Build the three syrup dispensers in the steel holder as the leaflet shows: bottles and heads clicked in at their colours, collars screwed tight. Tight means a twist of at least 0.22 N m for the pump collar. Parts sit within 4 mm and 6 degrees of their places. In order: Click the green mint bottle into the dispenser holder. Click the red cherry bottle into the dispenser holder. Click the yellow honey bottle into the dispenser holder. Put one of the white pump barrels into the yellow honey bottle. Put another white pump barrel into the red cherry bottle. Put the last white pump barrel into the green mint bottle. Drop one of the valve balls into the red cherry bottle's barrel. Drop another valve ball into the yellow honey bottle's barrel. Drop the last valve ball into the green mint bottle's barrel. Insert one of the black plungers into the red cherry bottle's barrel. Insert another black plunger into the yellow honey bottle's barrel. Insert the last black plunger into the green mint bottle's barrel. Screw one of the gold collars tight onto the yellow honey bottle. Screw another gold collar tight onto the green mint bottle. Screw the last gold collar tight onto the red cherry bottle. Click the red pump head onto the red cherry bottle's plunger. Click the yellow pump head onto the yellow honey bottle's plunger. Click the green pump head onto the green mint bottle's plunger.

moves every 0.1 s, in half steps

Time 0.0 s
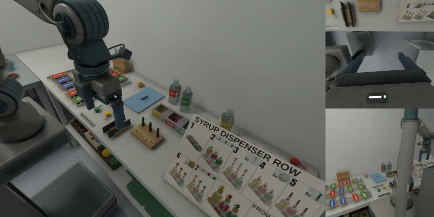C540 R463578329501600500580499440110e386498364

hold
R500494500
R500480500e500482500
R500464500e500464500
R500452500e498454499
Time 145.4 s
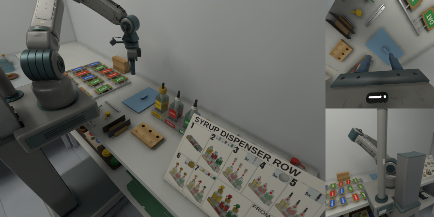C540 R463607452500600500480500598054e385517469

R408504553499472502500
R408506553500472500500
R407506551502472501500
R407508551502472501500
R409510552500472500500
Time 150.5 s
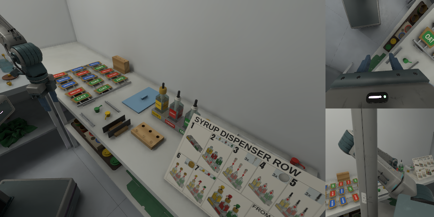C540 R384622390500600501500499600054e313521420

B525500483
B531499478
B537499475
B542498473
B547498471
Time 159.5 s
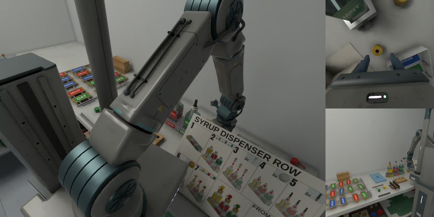C540 R569646368501600500592499539060e524516342

hold
hold
R490522500
R482544502502500501500
R484554501
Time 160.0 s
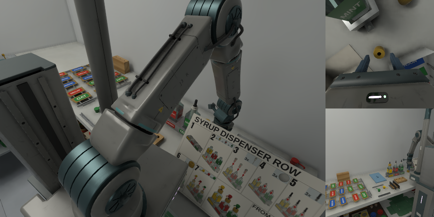C540 R567652368500600501592499539060e525519344

R496550499
R498540499
R500528500
R500516500
R500508500
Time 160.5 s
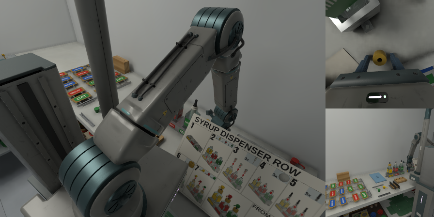C540 R567661368500600501592499539060e530525346

hold
hold
R498500499500500500460
R498500499500500500460
R500500500500500500460
R500500500500500500490
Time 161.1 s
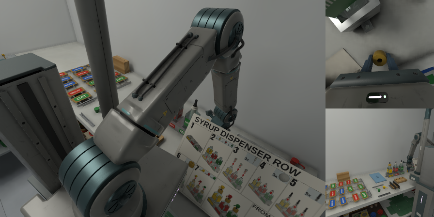C540 R567661368500600501592499539038e530526346

R500500500500500500490
R500500500500500500490
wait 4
R498476499500490500500
R498452499500476500500e481464489
R497430500500458500500
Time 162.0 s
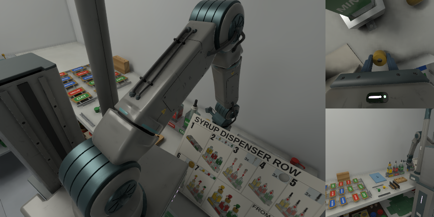C540 R567654368500600501586499550038e528522345

R497416505500444500500
R495404507500434500500
R491396509500428500500
R487396515500424500500
R480398520500424500500e463448456
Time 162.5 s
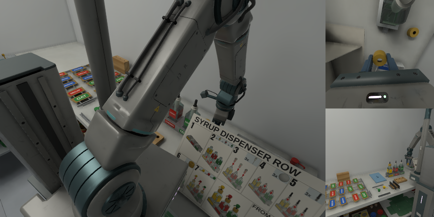C540 R564628371500600501538499592038e521505332

R475402529500424500500e462454463
R468406534500424500500e466462466
R465414539500424500500e471470472
R459424544500424500500e474476479
R454434551500424500500e478482489
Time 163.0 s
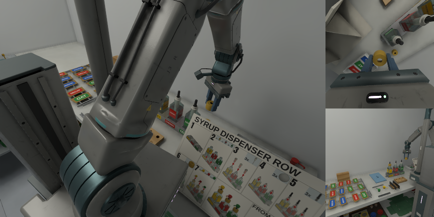C540 R555604381501600501468500595038e512496324

R450444556500424500500e483490496
R452460554500428500500e489496502
R456476547500438500500e494502508
R470500532502452501500
R484520518502468501500
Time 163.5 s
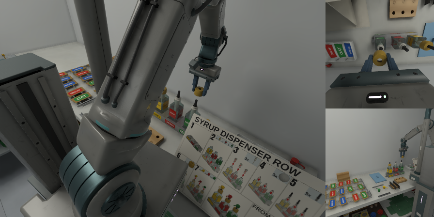C540 R544598393500600501422500563038e509495325

R495520507500484500500
hold
hold
hold
hold
hold
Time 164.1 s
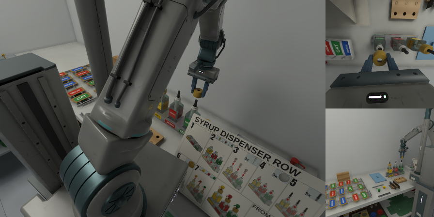C540 R543600393501600501420500559038e510496326

R503508500499500502500e516506499
R504518501e524512500
R503522502e520512502
R499524502e515510503
R498532499
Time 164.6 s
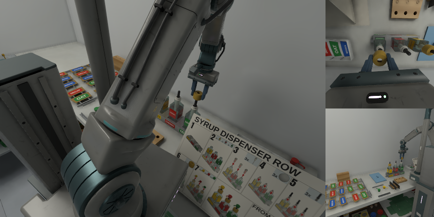C540 R544604394500600500420500560038e515498326

R500544500
R500542500
R498532499
R498526499e519514504
R500526500e522514501
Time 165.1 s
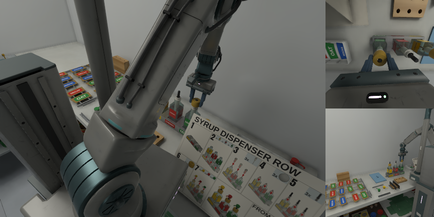C540 R544614394500600500420500559038e519502329

R501524498
R500520500
R499516502
R500514500
hold
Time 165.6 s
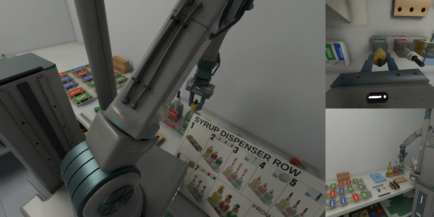C540 R544619394500600500420500559038e521504330

hold
R500510500500546500500
R500510500500594500500
R500512500500612500500
R503504500500612500500e465494524
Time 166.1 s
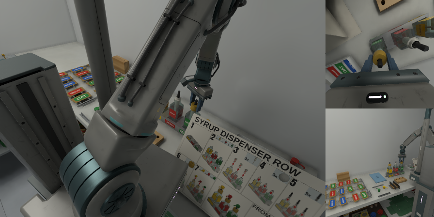C540 R544620394500600500461499592039e518504333

R501504498500614500500
R500504500498614499500
R500504500498614499500
R501504498500614500500
R501504498499614502500
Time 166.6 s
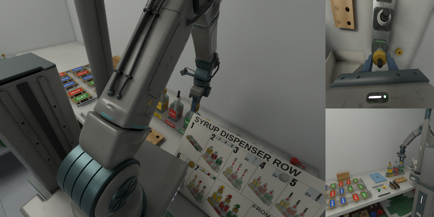C540 R544620394500600501561499579038e509502338

R501504498499614502500e467502526
R501504498499614502500
R498504499497612500500
R498504499497612500500
R500504497499614502500e465508524
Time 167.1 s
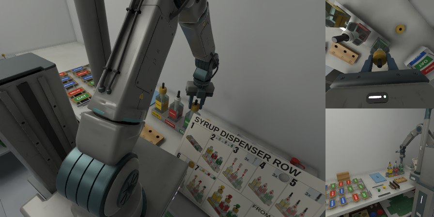C540 R544620394500600501599500488038e501503344

R500504497499614502500
R498504499499614502500
R498504499499614502500
R498504499499614502500e466514527
R498504499499614502500e474514523
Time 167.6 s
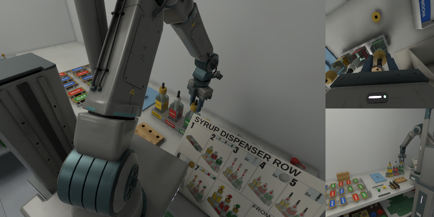C540 R544620394501600501538501408038e492505350

R497504500499612502500e490508510
R498504499500612503500e499504504
R498504499500614503500e503502502
R497504500499614502500e503502502
R497504500499614502500e504502501
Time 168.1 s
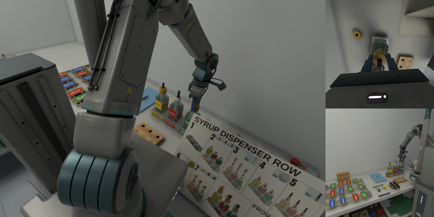C540 R544620394501600500439500420038e490506352

R498504499502614501500e506502499
R498504499502614501500e504502501
R499504502500614503500e500504503
R499504502499612502500e502504504
R499504502500612500500e502502501
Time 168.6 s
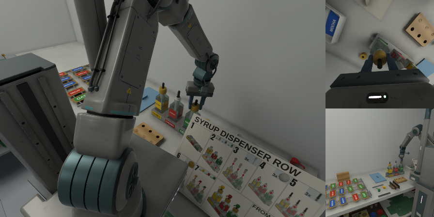C540 R544620394500600500401500513038e490507352

R500504500500614500500e502500501
R500504500500608500500e500502503
R500504500500570500500
R500504500500528500500
hold
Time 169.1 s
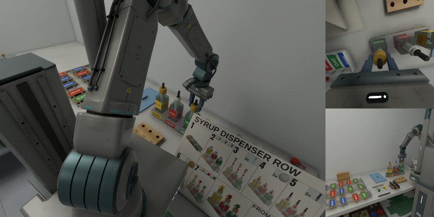C540 R544620394500600500435500576038e489507352

hold
R500504500500500500515
hold
hold
hold
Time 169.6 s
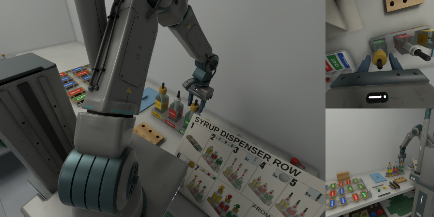C540 R544621394500600500435500576053e489507353

R500500500502492501500
R500498500502452501500e506496495
R500494497500408500500
R497496498500386500500e520488482
R501498498500382500500
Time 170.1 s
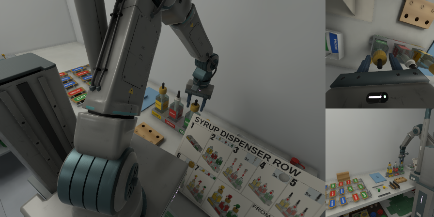C540 R544620394500600500404500529053e492506350

R500500500500382500500
R500498500502384501500
R500498500502384501500
R501500498500382500500
R500500500500382500500
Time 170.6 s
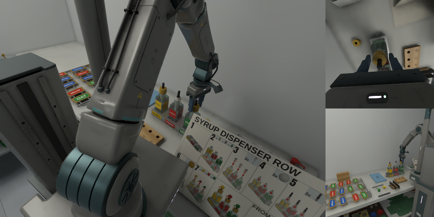C540 R544620394500600500430500429053e501503344

R500500500502384501500
R500500500502384501500
R500500500500382500500
R498500499500382500500
R498500499502384501500
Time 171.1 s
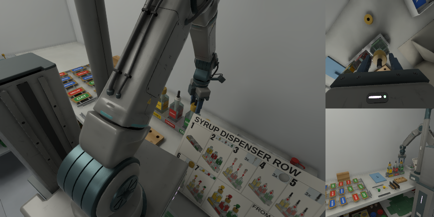C540 R544620394501600500531500405053e510503338

R500500500502384501500
R500500500500384500500
R500500500501384498500e526504481
R500498500500382500500
R498498499500382500500
